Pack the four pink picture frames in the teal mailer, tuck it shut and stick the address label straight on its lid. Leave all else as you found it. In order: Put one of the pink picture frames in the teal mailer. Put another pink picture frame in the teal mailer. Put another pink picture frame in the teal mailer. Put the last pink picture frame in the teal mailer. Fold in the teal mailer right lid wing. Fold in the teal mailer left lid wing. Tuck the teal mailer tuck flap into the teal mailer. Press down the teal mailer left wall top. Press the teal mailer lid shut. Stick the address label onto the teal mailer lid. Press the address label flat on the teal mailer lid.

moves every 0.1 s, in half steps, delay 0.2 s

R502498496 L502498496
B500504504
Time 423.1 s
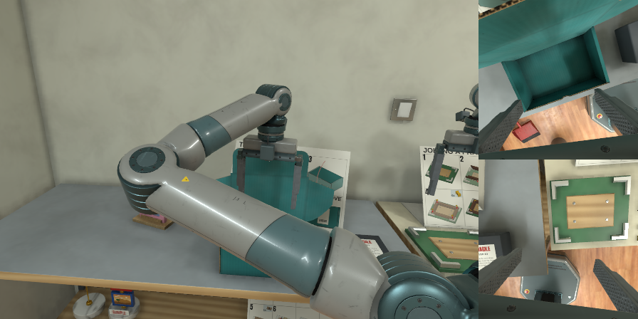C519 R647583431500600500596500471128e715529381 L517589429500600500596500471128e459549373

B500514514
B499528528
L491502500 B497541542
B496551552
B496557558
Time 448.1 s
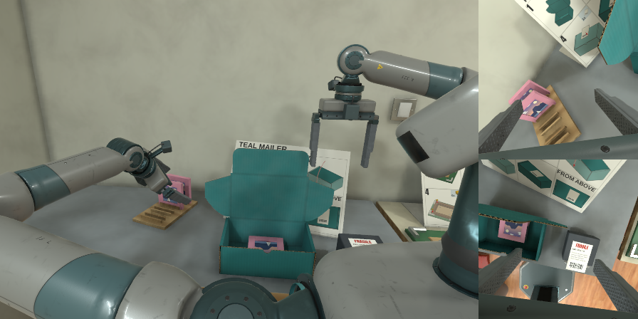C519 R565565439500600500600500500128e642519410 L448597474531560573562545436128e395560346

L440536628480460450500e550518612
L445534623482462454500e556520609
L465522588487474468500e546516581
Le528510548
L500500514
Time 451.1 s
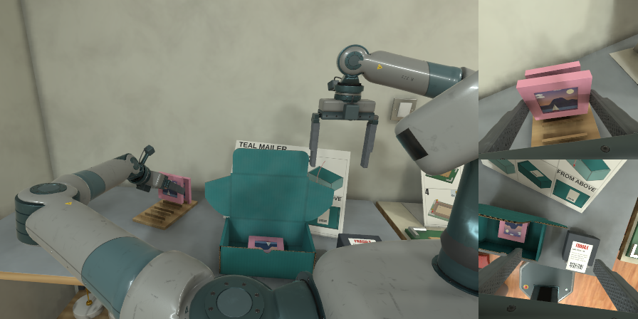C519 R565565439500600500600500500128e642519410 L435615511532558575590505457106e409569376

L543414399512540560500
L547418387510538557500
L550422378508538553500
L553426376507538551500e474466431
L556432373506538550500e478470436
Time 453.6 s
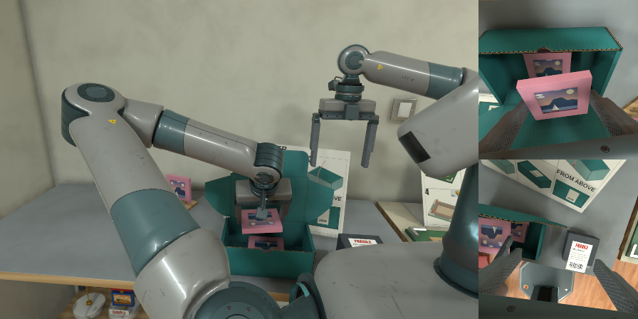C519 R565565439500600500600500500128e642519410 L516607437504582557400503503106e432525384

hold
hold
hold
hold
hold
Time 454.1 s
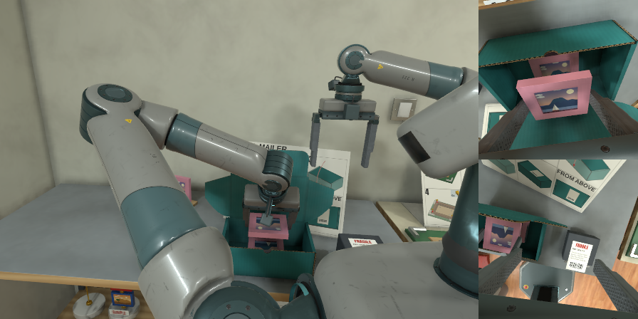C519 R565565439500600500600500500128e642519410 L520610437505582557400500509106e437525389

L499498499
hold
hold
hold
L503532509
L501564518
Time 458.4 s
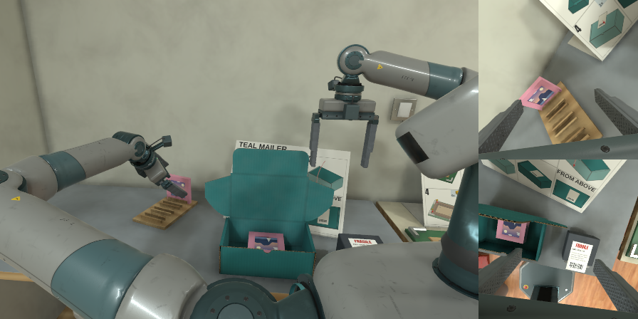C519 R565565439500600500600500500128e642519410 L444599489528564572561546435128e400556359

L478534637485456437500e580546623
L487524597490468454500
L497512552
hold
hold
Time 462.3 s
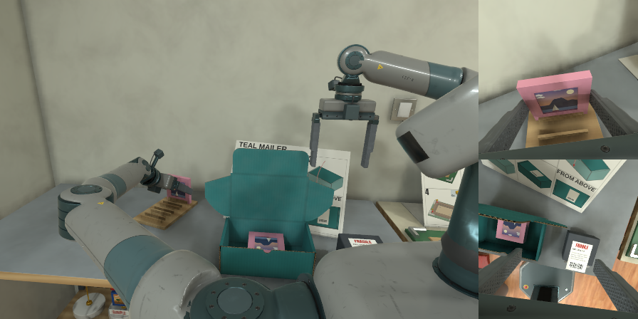C519 R565565439500600500600500500128e642519410 L440624524533557575591500459106e419575389

L514406462506518533500
L522406438510528546500
L528406419511534553500e462424442
L535410401510536551500e460420431
L540412388508534550500e460428425
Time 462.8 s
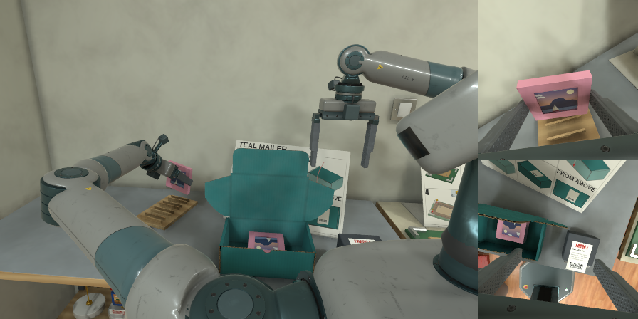C519 R565565439500600500600500500128e642519410 L442607518530560574585518451106e416564384

L543416380507532545500e461438424
L548422375506532544500
L549426374504532543500
L550430373504532543500
L553434370504532543500e478466436
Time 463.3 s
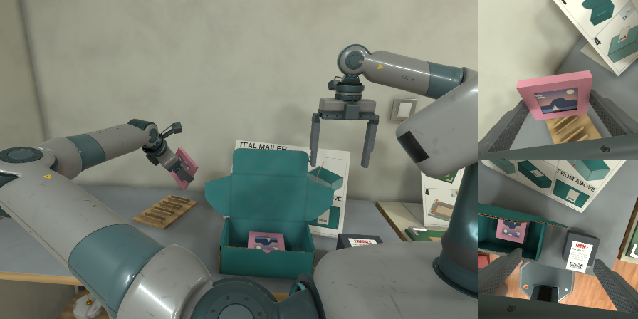C519 R565565439500600500600500500128e642519410 L450590495525565572560547436106e406549367

L556438370504534543500e482468440
L560444369503536544500e486470447
L563450369503538547500e491472456
L568460370501542551500e497468465
L572472372503546555500
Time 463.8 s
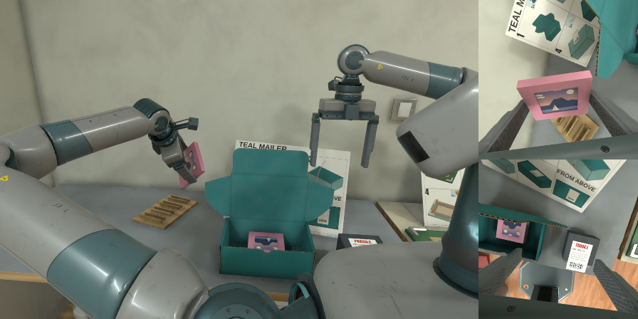C519 R565565439500600500600500500128e642519410 L461578469521569569526564428106e401543353

L579486379501552559500
L584502388500558564500
L589522405498562565500e532448525
L593540421498566568500
L598556441495568568500
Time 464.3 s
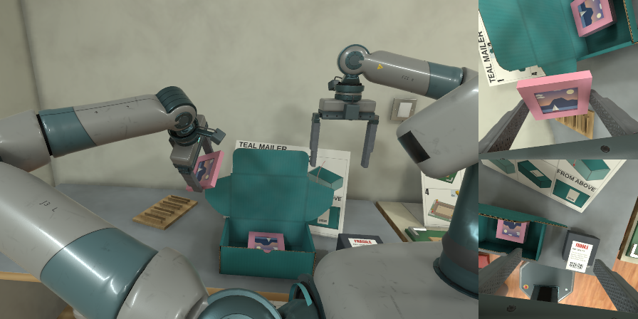C519 R565565439500600500600500500128e642519410 L476574444514575564473565429106e401536347

L600570458494568566500
L601580476495568562500
L601588487498568557500e587462604
L603592499503570552500e593474607
L603592504503570550500e600484609
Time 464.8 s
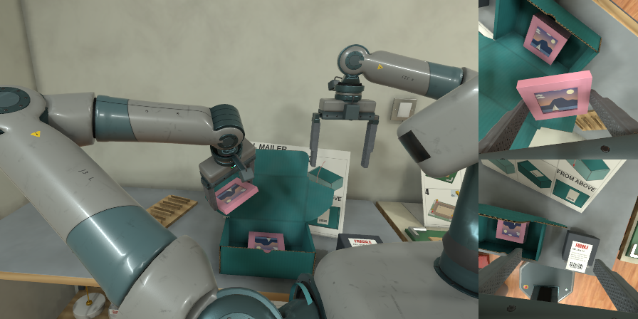C519 R565565439500600500600500500128e642519410 L496587435505582558419537455106e413524360

L606594507504570548500e607496614
L603586510503566544500e609502607
L575562506502548531500
L541532503
hold
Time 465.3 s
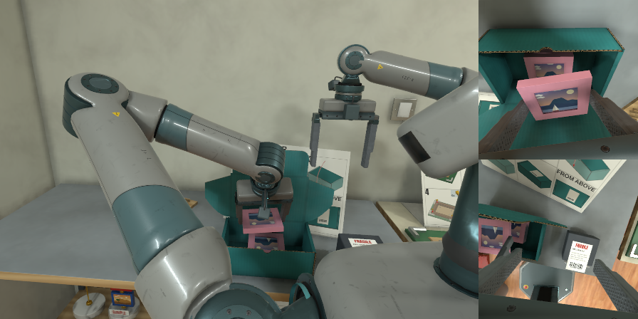C519 R565565439500600500600500500128e642519410 L517607436504582557400504501106e434520383

hold
hold
hold
hold
hold
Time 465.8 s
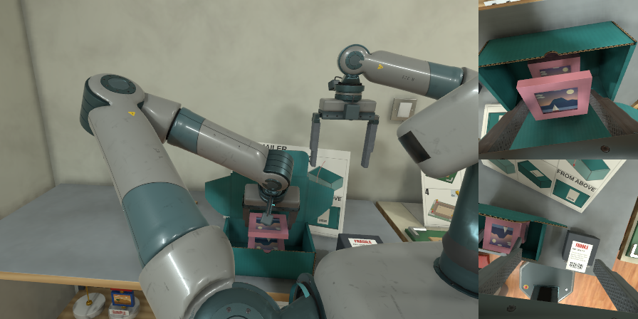C519 R565565439500600500600500500128e642519410 L520609437505582557400500509106e439521388

L499498499
hold
hold
L500498500
hold
hold
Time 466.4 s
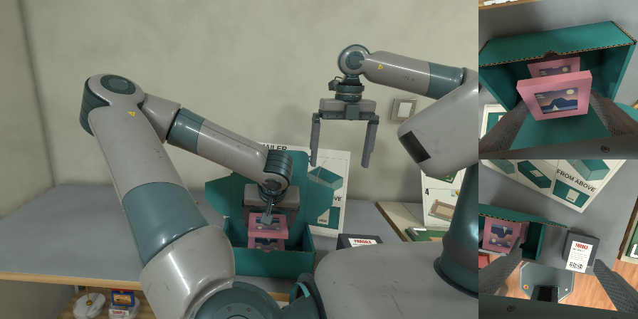C519 R565565439500600500600500500128e642519410 L519610437505582556400500508106e439521388

hold
L503526509503500500500
L502552517
L502570523
L502568523
L502558514
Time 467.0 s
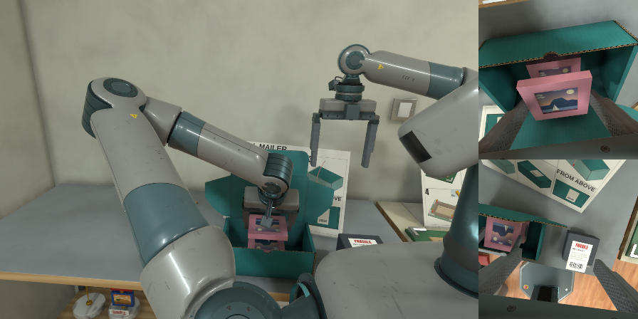C519 R565565439500600500600500500128e642519410 L520613438505582557400500508106e440524390

L501548507
L501530501
L501514501500500500522
hold
L500502500
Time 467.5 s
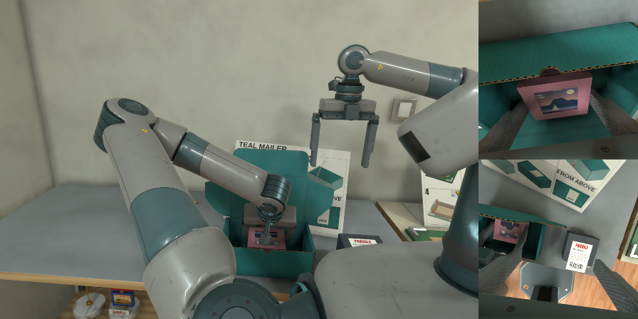C519 R565565439500600500600500500128e642519410 L520625442505582557400500508106e441533396

hold
hold
hold
L499462487
L499426476
L500396462e487424449
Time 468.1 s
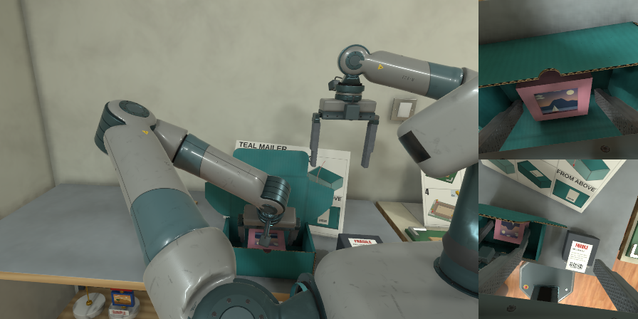C519 R565565439500600500600500500128e642519410 L520626442505582557400500508128e441533396

L499392452e488422443
L498422463e491444456
L499458479
hold
L501496499500500500500
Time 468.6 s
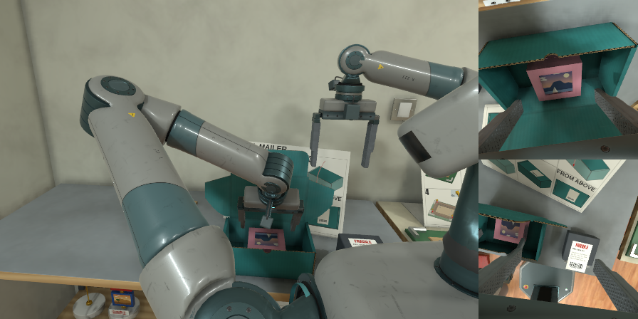C519 R565565439500600500600500500128e642519410 L519609435505582558400500508128e439521387

hold
hold
L500498497
hold
hold
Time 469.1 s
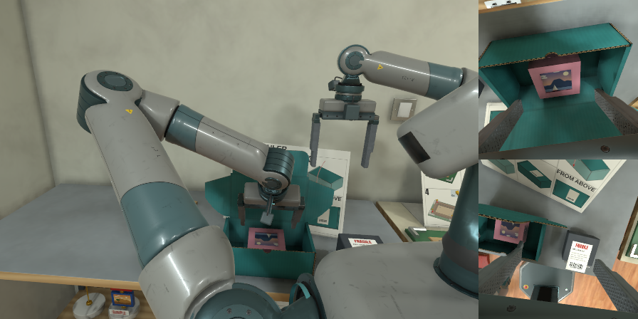C519 R565565439500600500600500500128e642520410 L519607435505582557400500508128e439519386

hold
L500498497
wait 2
R501496499 L500496497
R501492499e497496503 L500492497e500496503
R500484497e497488503 L501484499e500488503
R500476497e497480503 L501476499e500480503
R500468497e497472503 L501468499e500472503
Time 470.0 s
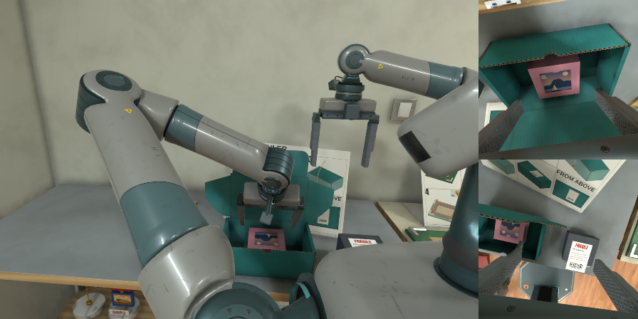C519 R565565440500600500600500500128e642519410 L519607434505582557400500508128e438519386

R500460497e500464503 L500458497e500464503
R500450497e500454503 L500450497e500454503
R502442496e499448501 L500442497e499448501
R503434497e496444501 L501436499e499444499
R501434499e496444501 L501434499e500444497
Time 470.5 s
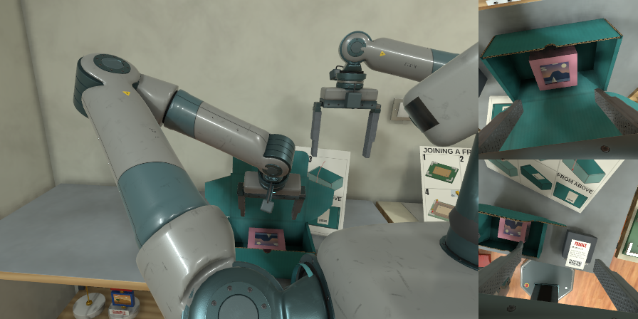C519 R565557439500600500600500500128e642512410 L519599434505582557400500508128e438512386

R501436499e496446501 L501436499e499444499
R500442497e497448503 L500440497e500446500
R500442497e497448503 L500442497e500446500
R500442497e497448503 L501442499e499448501
R500446497e497450503 L501446499e500450503
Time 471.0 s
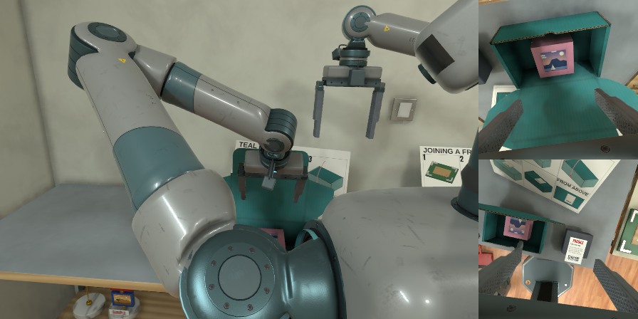C519 R565544439500600500600500500128e642500410 L519586435505582557400500508128e438500385

R501444499e497450503 L501444499e500450503
R501448499e500450503 L500446497e500450503
R501444499e499448501 L500444497e500448503
R502446496e500448503 L500446497e500450503
R502442496e497448503 L501442499e500448503
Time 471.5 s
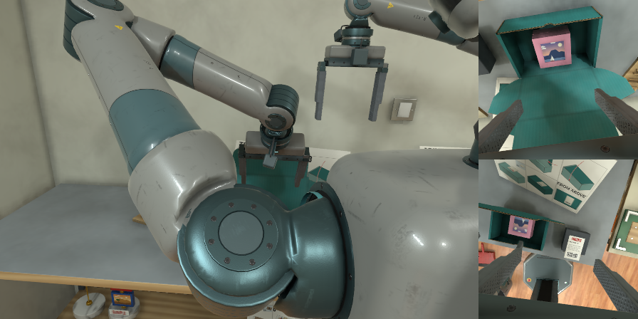C519 R565533440500600500600500500128e641489410 L519575435505582557400500508128e438489385

R502444496e497448503 L501444499e500448503
R501444499e497450503 L501444499e500448503
R501446499e497450503 L502446496e501450504
R500444497e497448503 L502442496e500448503
R500444497e497448503 L502444496e500448503
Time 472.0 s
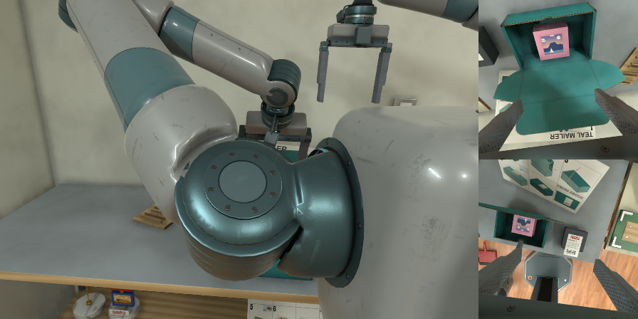C519 R565521439500600500600500500128e642478410 L519564435505582557400500508128e438477385

R500444497e497448503 L501444499e500448503
R500442497e497448503 L501444499e500448503
R500444497e497448503 L501444499e500448503
R502442496e497448503 L500442497e499448501
R503444497e499450501 L500444497e500450503
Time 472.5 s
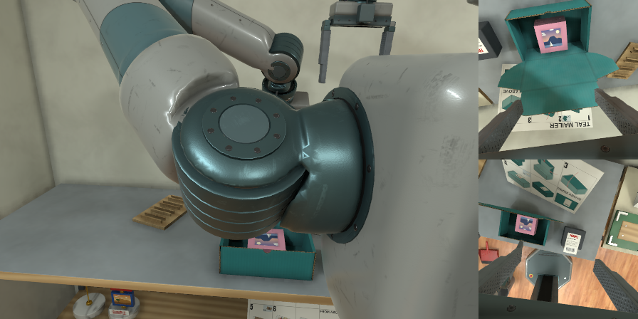C519 R565510439500600500600500500128e641466410 L519552435505582557400500508128e438466385

R503444497e499450501 L500442497e499448501
R501446499e497450503 L501446499e500450503
R500446497e497450503 L501444499e500450503
R500444497e497450503 L501446499e500450503
R502444496e497450503 L502444496e500450503
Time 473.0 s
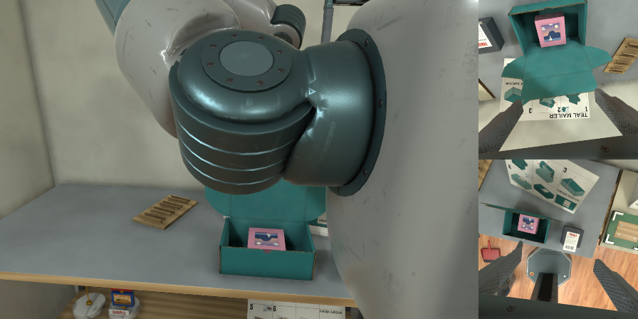C519 R565499440500600500600500500128e642455410 L519541435505582557400500508128e438455385

R502446496e497450503 L502446496e500450503
R502446496e497450503 L502444496e500450503
R500446497e497450503 L501444499e500450503
R501446499e497450503 L501446499e500450503
R501446499e497450503 L500446497e500450503
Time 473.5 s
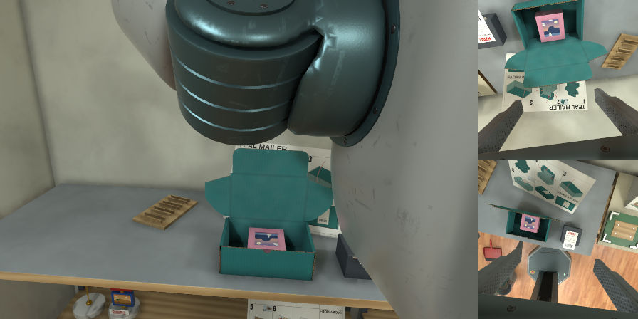C519 R565488439500600500600500500128e642444410 L519530435505582557400500509128e438444385

R503446497e497450503 L500446497e500450503
R502444496e497450503 L500446497e500450503
R502448496e498452504 L501448499e501452504
R500454497e498454504 L503454497e501454507
R500462497e500460506 L503462497e503462509
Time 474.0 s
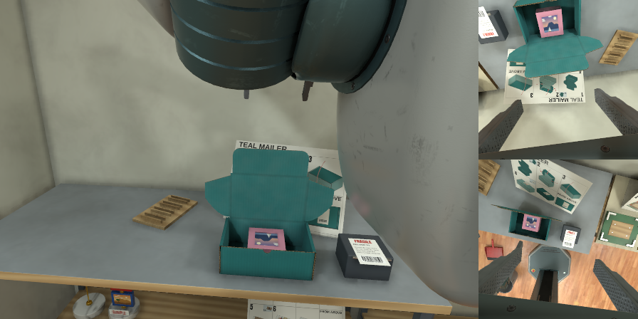C519 R565477439500600500600500500128e642433410 L519519435505582557400500508128e438433385

R501470499e498470504 L502470496e501472507
R503480497e498482504 L500480497e500484506
hold
hold
hold
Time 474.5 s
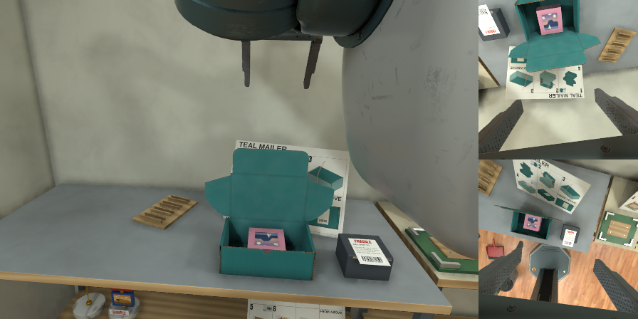C519 R565470440500600500600500500128e642425410 L519513435505582557400500509128e438425386

R500504497500502500493 L497500500500496497487
R503544503501514501500 L478526515499478484500
R503590509500528503492 L455556531498456469482
R502628514500542503500e525558523 L436582546497438456500
R502642517498550504491e523562525 L429594553496432452488
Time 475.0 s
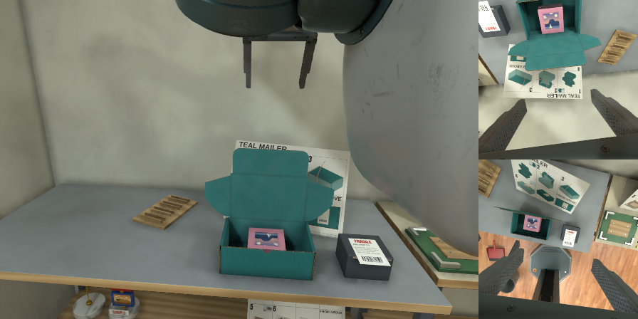C519 R566474440500600500600500496112e642425410 L517514436505582557400504502103e437426386

R502646517498554504500e523562522 L428596554494430450500
R502644514498558504490 L431594552492432450489
R505644511498560504500 L434590546483438447500
R505642511498560504490 L438590542472444444488
R504644513498562504500e505568523 L439590541462448442500
